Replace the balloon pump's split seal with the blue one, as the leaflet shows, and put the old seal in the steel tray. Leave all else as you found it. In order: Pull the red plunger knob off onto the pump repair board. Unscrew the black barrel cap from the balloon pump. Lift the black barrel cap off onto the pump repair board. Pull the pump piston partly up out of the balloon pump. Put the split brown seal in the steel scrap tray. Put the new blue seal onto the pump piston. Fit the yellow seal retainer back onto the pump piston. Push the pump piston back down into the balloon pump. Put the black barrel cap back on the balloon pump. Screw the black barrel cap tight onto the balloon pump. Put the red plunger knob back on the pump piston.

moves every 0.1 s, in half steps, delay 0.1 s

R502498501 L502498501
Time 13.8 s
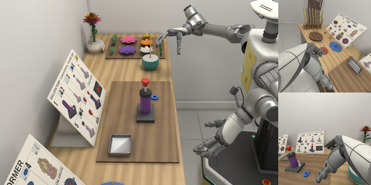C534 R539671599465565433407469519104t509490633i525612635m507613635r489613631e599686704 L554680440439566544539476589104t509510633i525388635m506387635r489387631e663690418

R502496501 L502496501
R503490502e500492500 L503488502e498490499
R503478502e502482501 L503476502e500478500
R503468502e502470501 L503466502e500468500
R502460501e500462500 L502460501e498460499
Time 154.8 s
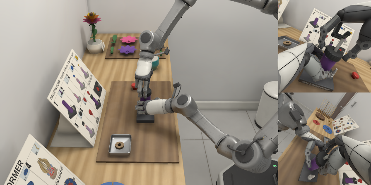C534 R506687524499600500478500402064t512511634i526591635m507591636r489543571e573588581 L505705525469550581594501535039t514478634i526424635m507421635r489423631e594686421

R500502507502412497500t501507500i500492500m500492500e483638440 Lt500466489e504504505
R501502506502442497500t502510500i500490500m500495500 Lt500466489
R504500500499474497500t501504500i500495500m500494500 Lt500466489
Rt499500500i500499500m500498500 Lt500466489
Rt501514498i499493499m500492498r500500498e502520494 Lt500466489
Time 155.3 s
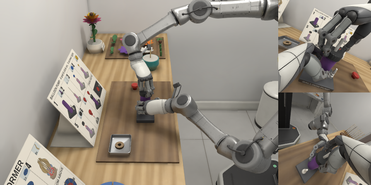C534 R506687525499600500542500409052t513517634i526584636m507585636r489543571e570612572 L505705525469550581594501535039t514478634i526424635m507421635r490423631e594686421

Rt502528494i498486498m500487496r500500497 L503510499t500466489
Rt503536490i498482496m500483494r500500497 Lt500466490
Rt503532492i499484497m500485495r500500497 Lt501466490
Rt502531492i499483496m500484495r500500497 Lt501466489
Rt502529493i499484497m500485496r500500497 Lt501466489
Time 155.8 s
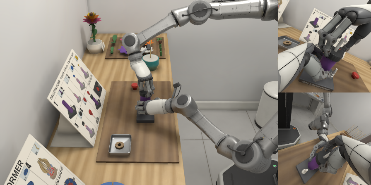C534 R506688525500600500542500409048t513519634i526583635m507583635r489543568e570613571 L505705525469550581593501535039t514478634i526424635m507421635r490423631e594686421

R503498502502520501500t502526494i498486497m500486496r500500497e502496527 Lt501466489
R503498502500546500500t501524495i498487498m500488497r500501497 Lt501466490e499500502
R503498502500572500500t501521496i498489498m500489497r500501497 Lt501466490
R503498502500594500500t501520497m500490498r500501497 Lt501466490r499506499
R503498502499604502500t501519497i499490499e523426569 Lt501466490
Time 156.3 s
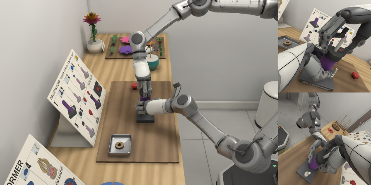C534 R506688525500600502503501400049t513518634i526583635m507583635r489544563e571606583 L505705525469550581593501535039t514478634i526424635m507421635r490423631e594686421

R503498502499606502500t501519497r500501498 Lt501466489
R503500499499606502500t501520497 Lt501466489
R502498497499606502500t501519496r500502499 Lt501466489
R502498497499606502500t501520496 Lt501466490i497520494
R500498496499608502500t501519497e501426378 Lt501466490
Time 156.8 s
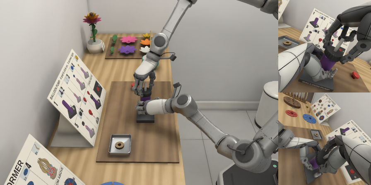C534 R506688524501600500418501442049t513517634i526583636m507583635r489546560e575583587 L505705525469550581593501535039t514478634i526424635m507421635r489423631e594686421

R499498497502608501500t502521496e503450379 Lt501466490
R499498502504606500500t502522496e500480398 Lt501466490
R500498500504608500500t502523496e493514432 Lt501466490
R502498501504608500500t502522496e483552468 Lt501466490
R502498501506606499500t502522496m499492498e481564462 Lt501466490
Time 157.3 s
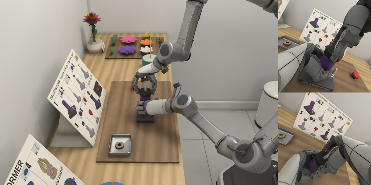C534 R505688525500600498407501538049t513516634i526581636m507581635r489547560e575574563 L505705525469550581594501535039t514478634i525424635m507421635r489423631e594686421

R502498501504606498500t502522496 Lt501466490
R503498499503600499500t502522497i499493499e484580454 Lt501466489
R503500499503590499500t502520497m500493498e486590470 Lt501466489
R503500502503562499500t501508499i500496499m500496499 Lt501466489
R502500501503526499500t500499500i500499500m500499500 Lt501466490
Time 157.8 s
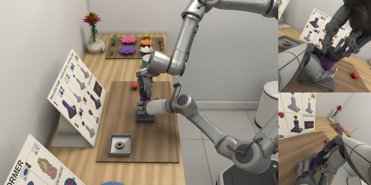C534 R505688525500600499471501596049t513517634i526582636m506582636r489547560e571592554 L505705525469550581594501535039t514478634i525424635m507421635r489423631e594686421

R502498501t500499500i500499500m500500499 Lt501466490
Rt500498500i499500500m500500499 Lt501466490
R502500501500480500500m500501500 Lt501466489
R502500501500454500500t500498500i500502500m500502500 Lt501466489
R502498501500428500500t499495500i500506500m500507501r500499502 Lt501466489
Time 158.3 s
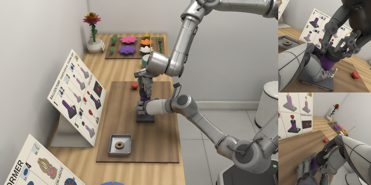C534 R505688525500600500466500594054t513514634i526583636m506584635r489547560e570594553 L505705525469550581594501535039t514478634i525424635m507421635r489423631e594686421

R502498501498408499500i500509500m500508500r500498505e505462571 Lt501466490
R503500502498398499500t500498500i500506500m500505500r500497507 Lt501466490
R505500503497394501500r500498507e511476592 Lt501466490
R503500502497394501500t500501500r500499506 Lt501466489
R503498502498394499500e515498590 Lt501466489
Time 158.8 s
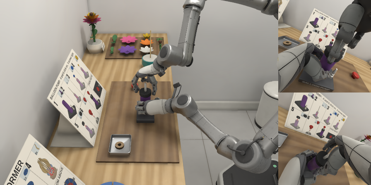C534 R506688524500600501406500533065t512510634i526591636m506591635r489544568e572584572 L505705525469550581594501535039t514478634i525424635m507421635r489423631e594686421

R503500502497394498500 Lt501466490
R503500502496394500500r500500501e513508562 Lt500466490
R502500504496394500500 Lt500466490
R502498504497394498500 Lt500466490
R501498503497396498500 Lt500466490
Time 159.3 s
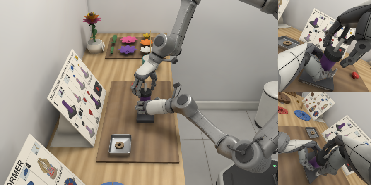C534 R506688525500600502421501439064t512511634i526591636m506591635r489544571e576583588 L505705525469550581594501535039t514478634i525424635m507421635r489423631e594686421

R497496501497396501500e484530462 Lt500466490
R498496499497394501500e479570473 Lt500466490
R502500504499394497500e475610475 Lt500466489
R502500504499402497500t501504500i500496500m501496500e477630465 Lt500466489
R502504508502412497500t501507500i500493500m501492500e483638440 Lt500466489e501504506
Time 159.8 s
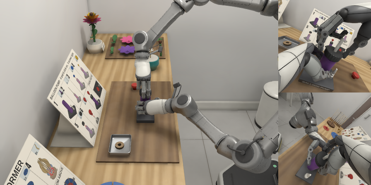C534 R506687524498600500508500400064t512511634i526591636m506591635r489544571e572594580 L505705525469550581594501535039t514478634i525424635m507421635r489423631e594686421

R503502507502440497500t502510500i500490500m500489500 Lt500466490
R504500500499476497500t501504500i500495500m500495500 Lt500466490
Rt501503500i499500500m500500499 Lt500466490
Rt500509499i499496499m500496498 Lt500466489
R502500504501518498500t502523496i499489498m500489497r500500497 Lt500466489
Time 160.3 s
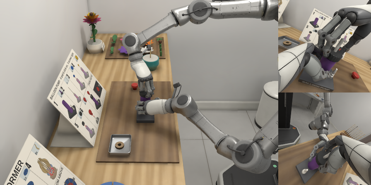C534 R506688525499600500542500409052t513517634i526585636m507586635r489544571e570612572 L505705525469550581594501535039t514478634i525424635m507421635r489423631e594686421

R503500502501546498500t503534491i499481496m500482495e504468554 Lt500466489
R503498502500574500500t503534490m500482495r500500497 Lt500466490
R503498502499594502500t503533491i498482497m500482496r500500497 Lt500466490
R503498499499602502500t502531492i497483497r500500497 Lt500466490
R503498499499606502500t502528493i497484497m499484496r500500497 Lt500466490
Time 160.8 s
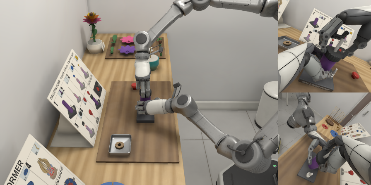C534 R506688525500600501484501401048t514520634i527583635m507584635r489544567e572600586 L505705525469550581594501535039t514478634i525424635m507421635r489423631e594686421

R503498499499608502500t502526494i498486498m499486497r500501497 Lt500466490
R501498498499608502500t501522495i498488498m500488497r500501497 Lt500466490
R500498496500606500500t501519496i499489498m500489497r500501497 Lt500466489
R499496497499606502500t501518497i499491499m500490498r500501497e500432391 Lt500466489
R498496499501606503500t501518497m500491498e500460398 Lt500466490
